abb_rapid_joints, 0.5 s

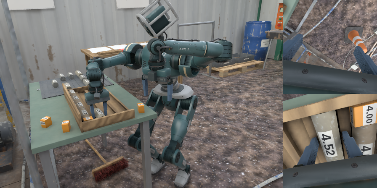R joints 89 10 -83 61 -94 96 -13, 563 -44 31, 0 -1 -100, 89 -45 0, 52. L joints 120 46 -104 91 111 -98 43, 478 251 164, 0 0 -100, 0 100 0, 110. Torso joints 243. Base. Camera 1193 713 507, -74 -57 -37, -59 80 -5
T_ROB_R: MoveAbsJ [89.4,9.6,-83.2,60.6,-94.0,95.9,-12.7], vmax, fine, tool0;
T_ROB_R: g_MoveTo 51.7;
T_ROB_L: MoveAbsJ [120.4,46.3,-104.4,90.6,110.8,-97.8,43.1], vmax, fine, tool0;
T_ROB_L: g_MoveTo 110.0;
Set_torso [242.7];
Set_base [0.0,0.0,0.0];

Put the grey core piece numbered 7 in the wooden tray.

T_ROB_R: MoveAbsJ [92.4,9.6,-82.0,60.2,-92.3,98.9,-12.9], vmax, fine, tool0;
T_ROB_R: g_MoveTo 51.6;
Set_base [0.1,0.0,0.0];
